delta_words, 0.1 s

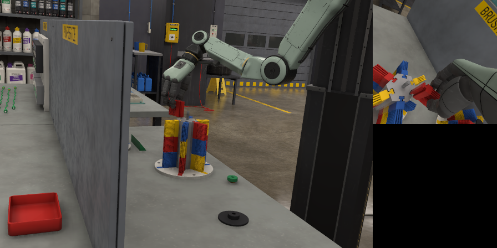R -28 263 1469, -12 99 10, -63 0 -78, 14, tips 20 39 148, 31 71 150, 8 72 149, -13 52 67. Base. Camera 510, 2 23 97, 100 -7 0

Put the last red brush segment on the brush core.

R left 1 down 3 away 1 tipnear 1 close 13t502519494i498489496m499492496r500500500 B500500500
